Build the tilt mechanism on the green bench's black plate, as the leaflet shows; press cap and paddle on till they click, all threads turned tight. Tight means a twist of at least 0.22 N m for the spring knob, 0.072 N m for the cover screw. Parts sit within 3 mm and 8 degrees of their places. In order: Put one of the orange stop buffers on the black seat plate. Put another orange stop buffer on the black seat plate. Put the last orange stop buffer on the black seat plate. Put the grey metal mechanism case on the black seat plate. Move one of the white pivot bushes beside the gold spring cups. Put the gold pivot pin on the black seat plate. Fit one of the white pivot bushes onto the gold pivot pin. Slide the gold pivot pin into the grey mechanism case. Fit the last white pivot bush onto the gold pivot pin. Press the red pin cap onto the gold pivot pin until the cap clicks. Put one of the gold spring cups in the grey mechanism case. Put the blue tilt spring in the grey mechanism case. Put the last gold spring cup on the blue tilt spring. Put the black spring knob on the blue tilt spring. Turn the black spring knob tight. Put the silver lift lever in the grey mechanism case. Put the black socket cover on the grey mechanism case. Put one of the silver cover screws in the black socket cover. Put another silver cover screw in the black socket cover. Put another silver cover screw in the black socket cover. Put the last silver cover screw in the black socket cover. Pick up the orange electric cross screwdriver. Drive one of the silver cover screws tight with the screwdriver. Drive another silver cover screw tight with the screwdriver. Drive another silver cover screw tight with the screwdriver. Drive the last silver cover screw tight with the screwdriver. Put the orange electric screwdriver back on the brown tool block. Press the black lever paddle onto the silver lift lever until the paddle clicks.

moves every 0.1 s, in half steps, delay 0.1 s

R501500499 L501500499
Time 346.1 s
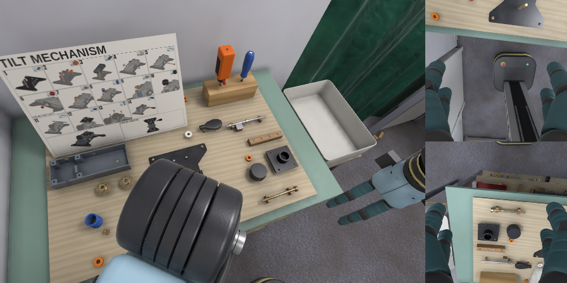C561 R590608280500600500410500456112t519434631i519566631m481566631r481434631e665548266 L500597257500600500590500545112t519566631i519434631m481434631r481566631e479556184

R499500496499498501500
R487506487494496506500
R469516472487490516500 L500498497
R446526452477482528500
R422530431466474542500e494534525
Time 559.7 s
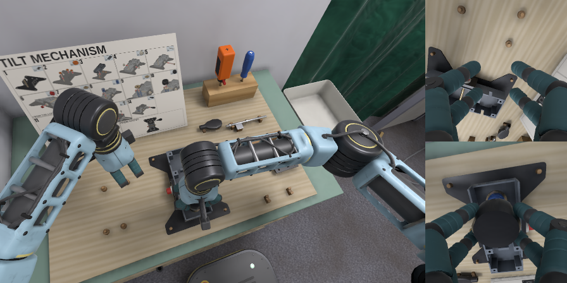C561 R506646287500600501400500501037t519474630i519527631m481527631r481473631e581597301 L461632299502600499435502576034t519525631i519475631m481475631r481525631e441593228

R504498499500646500500e496510496
R504498499500646500500
R504498499499646501500
R504498499499648501500
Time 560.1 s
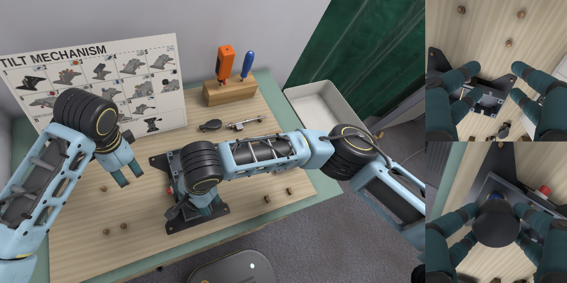C561 R506646287501600501438500579037t519474630i519527631m481527631r481473631e580599300 L461633299502600499435502576034t519525631i519475631m481475631r481525631e441593228

R504498499500648500500e499514496
R504498499500648500500
R504498499500648500500
R504498499500648500500
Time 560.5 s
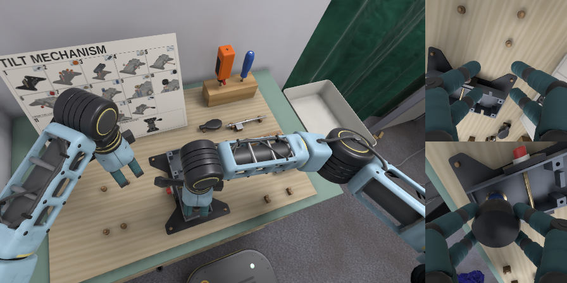C561 R506646287501600500523500597037t519474630i519527631m481526631r481473631e580602300 L461632299502600499435502576034t519525631i519475631m481475631r481525631e441593228

R504498499500620500500
R504498499500572500500
hold
hold
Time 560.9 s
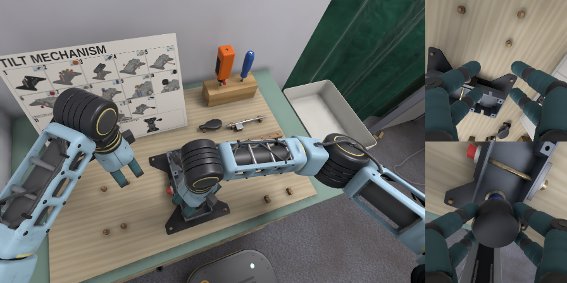C561 R506646287500600499577500564037t519473630i519527631m481526631r481473631e580605299 L461632299502600499435502576034t519525631i519475631m481475631r481525631e441593228

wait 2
Rt500504500i500493499m500494499r500506499
Rt500501500i500501500m500501500r500501500
Rt500498500i500502500m500502500r500498500
Rt500496500i500504500m500504500r500497500
Rr500497500
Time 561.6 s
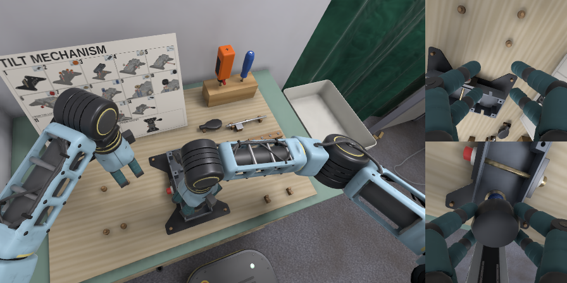C561 R506646287500600499578500563043t519470631i519529631m481529631r481470631e580605299 L461632299502600499435502576034t519525631i519475631m481475631r481525631e441593228

hold
Ri500502500m500502500r500499500
hold
R501500499500474500500e500490503
R501500499500426500500m500501500
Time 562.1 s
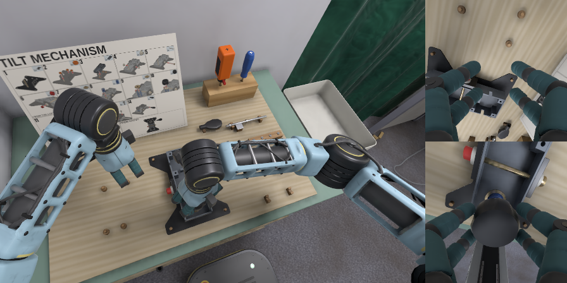C561 R506646287500600499577500564046t519469631i519531631m481531631r481468631e580605299 L461632299502600499435502576034t519525631i519475631m481475631r481525631e441593228

R503498500501384501500
R504498499500362500500
R504498499500356500500e504478507
R501498499500354500500
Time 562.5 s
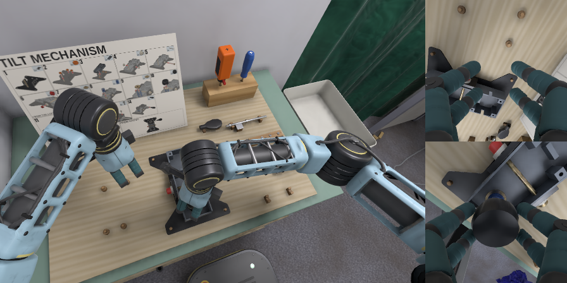C561 R506646287501600500520500598047t519469631i519532631m481531631r481468631e580602300 L461632299502600499435502576034t519525631i519475631m481475631r481525631e441593228

R501498499500354500500
R503500500500352500500
R503500500500352500500
R503498500500352500500e501484504
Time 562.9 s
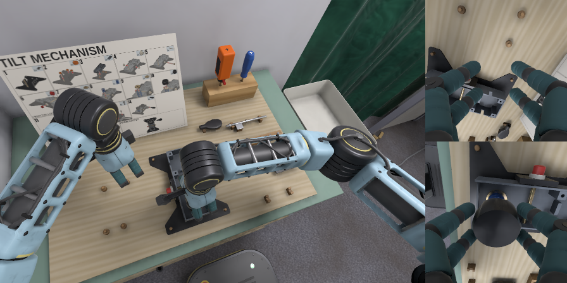C561 R506646287501600501436500577047t519469631i519532631m481531631r481468631e581599301 L461632299502600499435502576034t519525631i519475631m481475631r481525631e441593228

R501498499500354500500
R503498497500354500500
R504500499500354500500
R504498499500352500500e504486504
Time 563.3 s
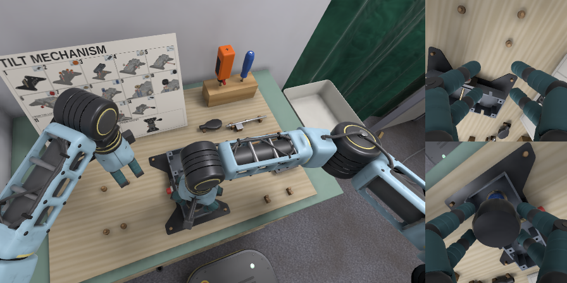C561 R506646287500600501400500499047t519469631i519532631m481531631r481468631e581597301 L461632299502600499435502576034t519525631i519475631m481475631r481525631e441593228

R501498499500352500500
R501498499500352500500
R501500499500354500500
R503498500501354501500
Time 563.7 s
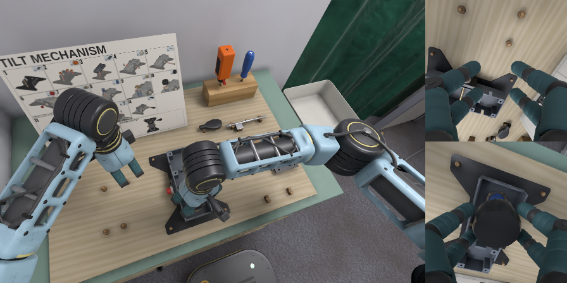C561 R506646287499600500439500421047t519469631i519532631m481531631r481468631e581595302 L461632299502600499435502576034t519525631i519475631m481475631r481525631e441593228

R503498500501354501500e503486503
R504498499503354500500
R503500497501352499500
R501500499501352499500
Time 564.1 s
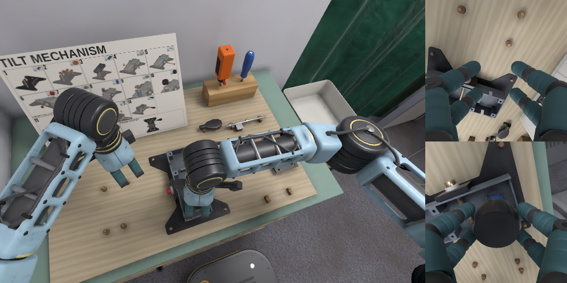C561 R506646287499600500523500403047t519469631i519532631m481531631r481468631e582593302 L461632299502600499435502576034t519525631i519475631m481475631r481525631e441592228

R501498499500352500500
R503498500500354500500
R503498500500380500500t499505500i500495500m500495500r500505500e500494500
R503498500501428501500
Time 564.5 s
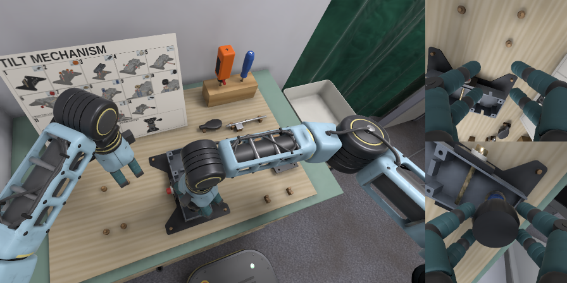C561 R506646287500600499590500457047t519469631i519531631m481531631r481469631e581592302 L461632299502600499435502576034t519525631i519475631m481475631r481525631e441593228

Rt500505500i500495500r500505500
R503500497500492500500t500501500i500498500m500499500r500502500
Rt500503499i500494498m500494499r500507498
Rt500507498i500489497m500488497r500513497
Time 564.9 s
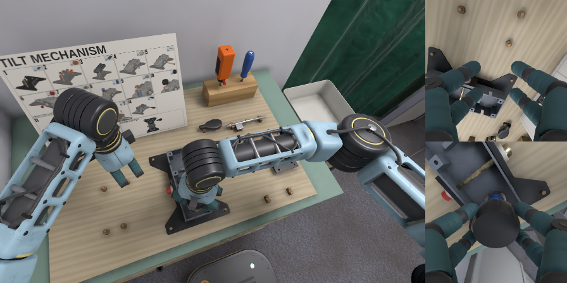C561 R506646287500600500597500477040t519472631i519528631m481529631r481470631e581592302 L461632299502600499435502576034t519525631i519475631m481475631r481525631e441593228

Rt500509498i500487497m500486497r500515497
Rt500508498
R503498497500526500500
R503498497500574500500m500488497
R503498497500618500500e503504500
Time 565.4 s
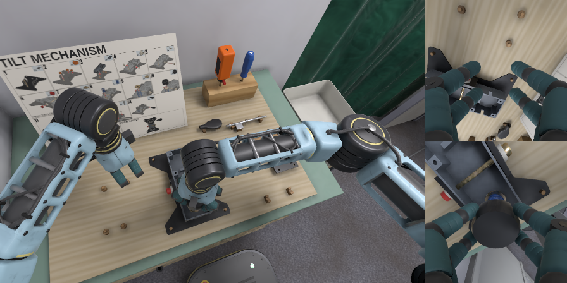C561 R506646287500600499595500469037t519474630i519526631m481527631r481472631e581592302 L461632299502600499435502576034t519525631i519475631m481475631r481525631e441593228

R503498497499640501500
R503498497501646501500
R504498499500646500500e500502500
R501498499500646500500
